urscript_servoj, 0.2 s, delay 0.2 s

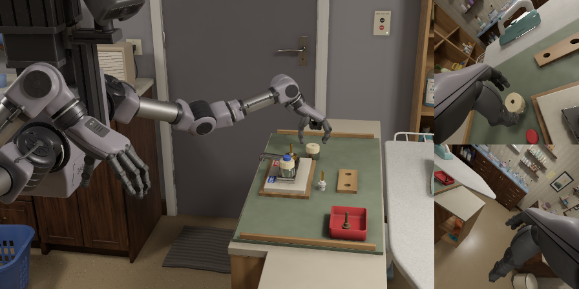R joints 50 96 120 -79 98 -150, 305 -370 416, 0 0 -100, 100 0 0, 96, tips 15 -12 123, 26 105 124, 5 106 125, -16 106 122, -40 102 103. L joints 49 42 50 34 -70 -13, 601 666 85, 0 0 -100, -97 -24 0, 61, tips 15 -9 124, 24 -84 125, 5 -85 125, -11 -40 66, -27 -38 59. Torso joints 674. Base. Camera 728 -1313 927, -21 89 -40, 98 21 -4
servoj([0.8708, 1.6718, 2.0896, -1.3712, 1.7165, -2.6199]) # right
rq_move(0) # right
set_thumb([0.015, -0.012, 0.123]) # right
set_index([0.026, 0.105, 0.124]) # right
set_middle([0.005, 0.106, 0.125]) # right
set_ring([-0.016, 0.106, 0.122]) # right
set_little([-0.040, 0.102, 0.103]) # right
servoj([0.8577, 0.7255, 0.8779, 0.6018, -1.2139, -0.2239]) # left
rq_move(93) # left
set_thumb([0.015, -0.009, 0.124]) # left
set_index([0.024, -0.084, 0.125]) # left
set_middle([0.005, -0.085, 0.125]) # left
set_ring([-0.011, -0.040, 0.066]) # left
set_little([-0.027, -0.038, 0.059]) # left
set_torso([0.674])
set_base([0.000, 0.000, 0.0000])

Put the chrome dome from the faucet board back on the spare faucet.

servoj([0.8699, 1.6728, 2.0897, -1.3708, 1.7150, -2.6199]) # right
servoj([0.8308, 0.7027, 0.7918, 0.6135, -1.1115, -0.2644]) # left
rq_move(136) # left
set_thumb([0.015, -0.016, 0.124]) # left
set_index([0.024, -0.076, 0.125]) # left
set_middle([0.005, -0.076, 0.125]) # left
set_base([0.000, 0.000, 0.0001])
